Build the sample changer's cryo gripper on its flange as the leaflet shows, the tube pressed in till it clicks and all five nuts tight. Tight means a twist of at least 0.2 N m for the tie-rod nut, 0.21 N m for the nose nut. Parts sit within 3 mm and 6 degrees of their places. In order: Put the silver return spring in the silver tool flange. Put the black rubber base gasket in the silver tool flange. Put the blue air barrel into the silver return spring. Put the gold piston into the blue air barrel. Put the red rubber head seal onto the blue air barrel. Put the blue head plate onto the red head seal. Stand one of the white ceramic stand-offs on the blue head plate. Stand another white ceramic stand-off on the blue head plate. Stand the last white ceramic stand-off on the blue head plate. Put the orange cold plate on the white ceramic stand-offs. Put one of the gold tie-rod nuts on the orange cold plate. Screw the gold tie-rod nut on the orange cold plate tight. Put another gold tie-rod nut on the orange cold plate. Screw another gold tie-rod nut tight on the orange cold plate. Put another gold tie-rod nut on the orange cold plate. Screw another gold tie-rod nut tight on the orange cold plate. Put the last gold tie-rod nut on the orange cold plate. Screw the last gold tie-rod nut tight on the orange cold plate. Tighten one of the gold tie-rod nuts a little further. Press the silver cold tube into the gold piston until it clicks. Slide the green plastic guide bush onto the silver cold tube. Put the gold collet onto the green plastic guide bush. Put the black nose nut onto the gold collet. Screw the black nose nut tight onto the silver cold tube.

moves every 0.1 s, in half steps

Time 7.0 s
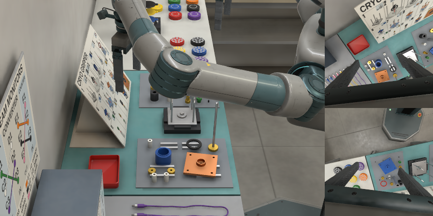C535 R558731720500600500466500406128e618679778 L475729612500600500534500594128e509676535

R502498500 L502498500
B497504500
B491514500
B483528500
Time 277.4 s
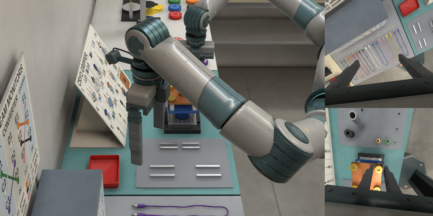C535 R529767661500600500600500504032e584684725 L493696491500600500534500594128e558667453

R502498500500370500500
R502498502500364500500
R502498502500362500500
R502498502500362500500e497520505
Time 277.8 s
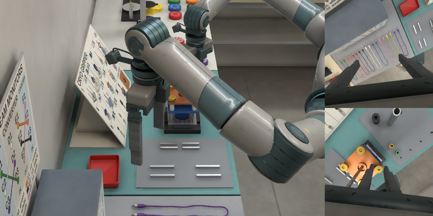C535 R529767661500600500569499572032e583688726 L493696491500600500534500594128e558667453

R502500502498362500500
R502498502498362500500
R502498502498362500500
R502498502500362502500e496516501
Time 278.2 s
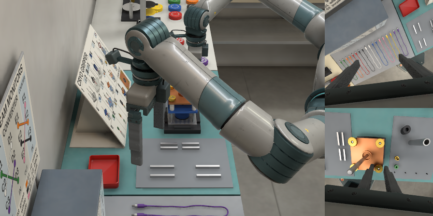C535 R529767661500600500499500600032e583691727 L493696491500600500534500594128e558667453

R502500500500362502500
R502498500500362500500
R502500500500362500500
R502500502498362500500
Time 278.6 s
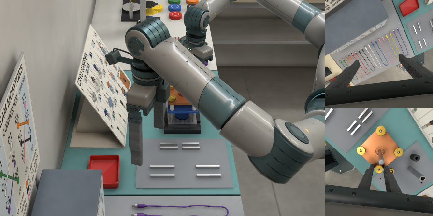C535 R529767661500600500428500570032e583694727 L493696491500600500534500594128e558668453

R502498502498362500500e498516502
R504498501500362500500
R502498502500362500500
R502498500500362500500
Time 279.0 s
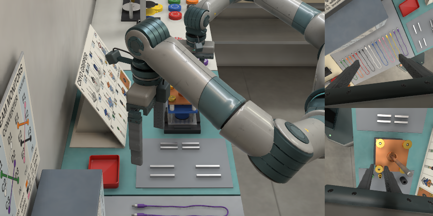C535 R529767661500600500400500499032e583697728 L493696491500600500534500594128e558668453

R502500502500362500500e496516501
R502500502500362500500
R504500501500362500500
R502498502498362500500
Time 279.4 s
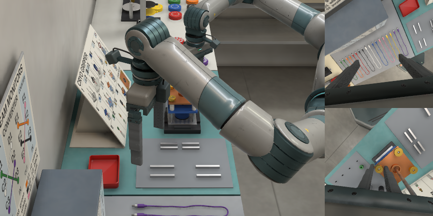C535 R529767661500600500430500429032e582699728 L493696491500600500534500594128e558667453

R502498500498362500500e496516499
R502498502500362500500
R502498502500362500500
R502498502500362500500e493510495
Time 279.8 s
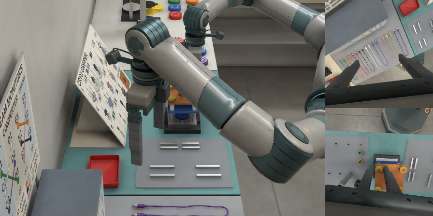C535 R529767661501600500501500400032e582702728 L493696491500600500534500594128e558667453

R502500502500362500500
R502500502500370500500
R502500502500406500500
R502498500498448502500
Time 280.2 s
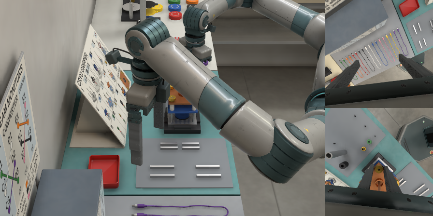C535 R529767661501600500562499421032e581704728 L493696491500600500534500594128e558667453

hold
R504498501500494500500
hold
hold
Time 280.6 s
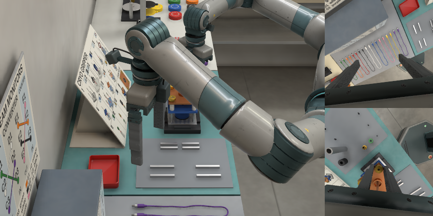C535 R529767661501600500566499425032e581704728 L493696491500600500534500594128e558667453

hold
R502498502500500500480
hold
hold
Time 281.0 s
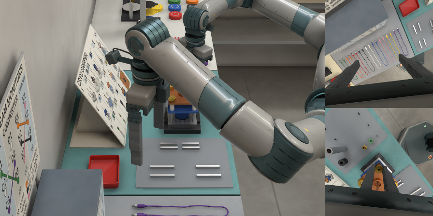C535 R529767661501600500566499425024e581704728 L493696491500600500534500594128e558667453

hold
R502498502500516502500
R502498502500544502500
R502498502500578500500e500490498
R502498502500606500500
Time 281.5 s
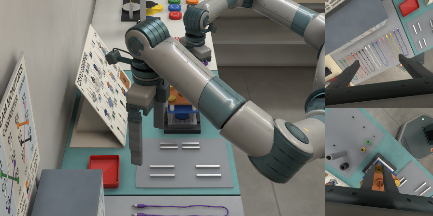C535 R529767661501600500550500413024e581704728 L493696491500600500534500594128e558667453

R502498502500624500500
R502498502500632500500
R502498502500636500500e499486496
R502498502500638500500
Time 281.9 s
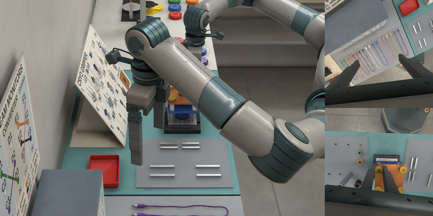C535 R529767661501600499480500402024e582702728 L493696491500600500534500594128e558667453

R502498502500638500500
R502498502502638500500e499482496
R502498502502638500500
R502498502502640500500
